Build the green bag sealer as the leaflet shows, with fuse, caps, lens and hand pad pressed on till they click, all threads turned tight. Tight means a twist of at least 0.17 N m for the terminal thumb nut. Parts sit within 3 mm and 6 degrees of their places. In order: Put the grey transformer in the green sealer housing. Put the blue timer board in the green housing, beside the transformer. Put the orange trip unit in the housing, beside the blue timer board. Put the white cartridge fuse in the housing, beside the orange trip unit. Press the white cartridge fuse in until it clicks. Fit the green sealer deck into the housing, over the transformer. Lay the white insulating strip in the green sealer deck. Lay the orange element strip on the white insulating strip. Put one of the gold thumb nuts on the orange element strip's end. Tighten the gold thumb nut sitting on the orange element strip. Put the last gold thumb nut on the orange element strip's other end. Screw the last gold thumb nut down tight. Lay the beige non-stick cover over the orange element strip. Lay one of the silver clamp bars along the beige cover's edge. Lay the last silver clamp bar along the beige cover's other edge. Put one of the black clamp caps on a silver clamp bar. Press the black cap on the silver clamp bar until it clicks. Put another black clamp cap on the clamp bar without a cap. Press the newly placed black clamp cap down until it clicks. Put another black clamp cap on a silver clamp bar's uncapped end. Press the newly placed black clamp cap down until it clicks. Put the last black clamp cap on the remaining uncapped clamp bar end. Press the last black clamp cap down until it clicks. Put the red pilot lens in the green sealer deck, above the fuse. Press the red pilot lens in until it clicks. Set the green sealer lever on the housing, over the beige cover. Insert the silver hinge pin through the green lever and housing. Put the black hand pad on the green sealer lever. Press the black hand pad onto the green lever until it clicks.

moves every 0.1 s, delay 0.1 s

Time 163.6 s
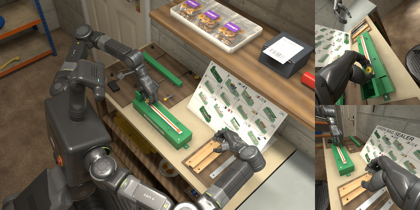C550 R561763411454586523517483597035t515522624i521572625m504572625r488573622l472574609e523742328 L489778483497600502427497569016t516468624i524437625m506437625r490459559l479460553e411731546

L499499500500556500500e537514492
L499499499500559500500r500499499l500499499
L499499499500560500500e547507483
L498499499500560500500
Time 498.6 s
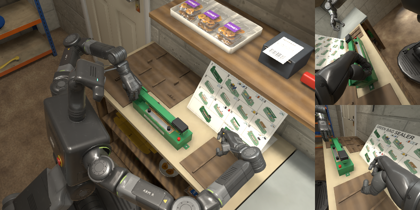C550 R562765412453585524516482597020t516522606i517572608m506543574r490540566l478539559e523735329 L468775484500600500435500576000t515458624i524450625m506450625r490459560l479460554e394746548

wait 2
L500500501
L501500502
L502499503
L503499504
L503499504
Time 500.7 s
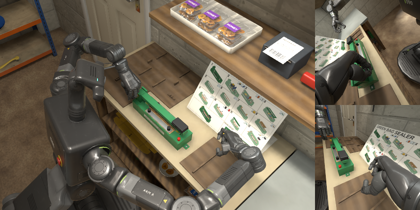C550 R562765412453585523516482597020t516522606i517572608m506543574r490540566l478539559e523735329 L467771483500600500435500576000t515459624i524449625m506449625r490459561l479460556e395745549

L494454495t500517500i500482500m500482500r500500502l500500502
L494461496t500513500i500487500r500500502e510481498
L496473497t500508500m500493500
L497483499r500501501
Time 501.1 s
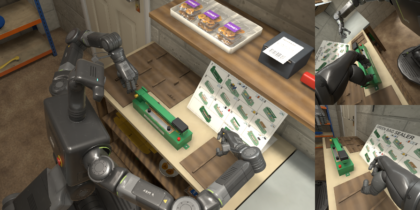C550 R562765412453585524516482597020t516522606i517572608m506543574r490540566l478539559e523735329 L465752481500600500435500576029t515475624i524431625m506430625r490459564l478461559e400737548

L498493500r500501501
hold
L499499500r500500501
hold
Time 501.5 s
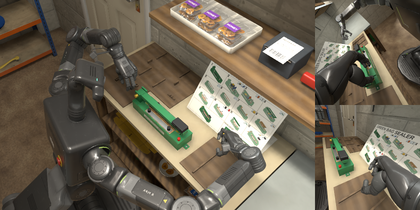C550 R562765412453585523516482597020t516522606i517572608m506543574r490540566l478539559e523735329 L464748481500600500435500576035t515478624i524429626m506428625r490460566l478461559e401735548

hold
hold
L499499500
hold
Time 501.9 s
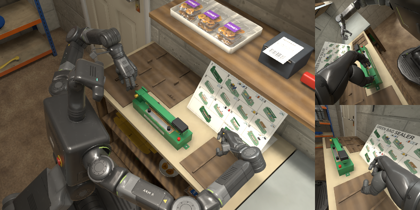C550 R562765412453585524516482597020t516522606i517572608m506543574r490540566l478539559e523735329 L464748480500600500435500576035t515478624i524429626m506428625r490460566l478461559e401735548

hold
hold
hold
hold
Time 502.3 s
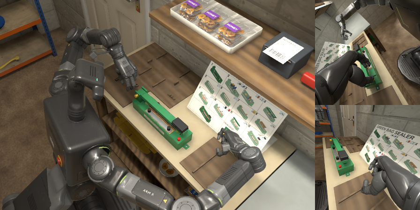C550 R562765412453585524516482597020t516522606i517572608m506543574r490540566l478539559e523735329 L464748480500600500435500576035t515478624i524429626m506428625r490460566l478461559e401735548

done
